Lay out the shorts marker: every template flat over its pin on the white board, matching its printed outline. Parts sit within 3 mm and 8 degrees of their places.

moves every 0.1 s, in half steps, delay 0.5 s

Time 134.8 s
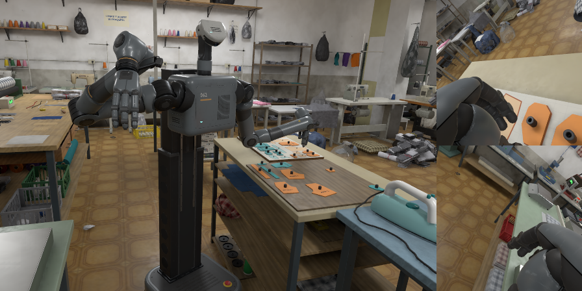C516 R447549471500600499513499401096t517487622i529606623m506607625r482607621e385558537 L643630715502600501465502406027t517475624i526431625m506431624r487459567e551612666

L528500393500504502500
L528500393
L528500393498504502500
L527504399498504502500
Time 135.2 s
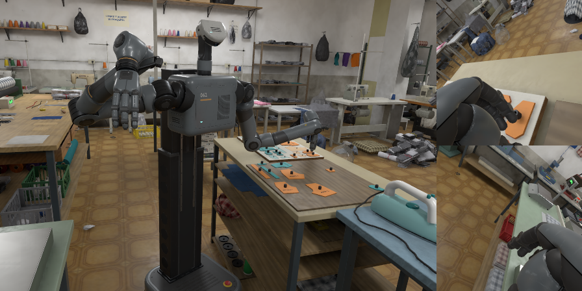C516 R447549471500600499513499401096t517487622i529606623m506607625r482607621e385558537 L649630691501600501462501407027t517475624i526431625m506431624r487459567e555614657

L524510406
L520518422500504500500
L516526442500504500500
L509528465
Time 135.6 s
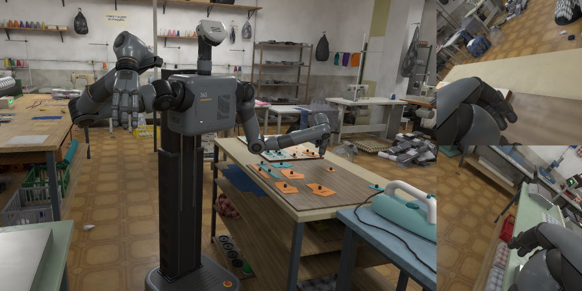C516 R447549471500600499513499401096t517487622i529606623m506607625r482607621e385558537 L655630668500600500460501408027t517475624i526431625m506431624r487459567e560614647

L505526480498502500500
L501518492
hold
L500500500
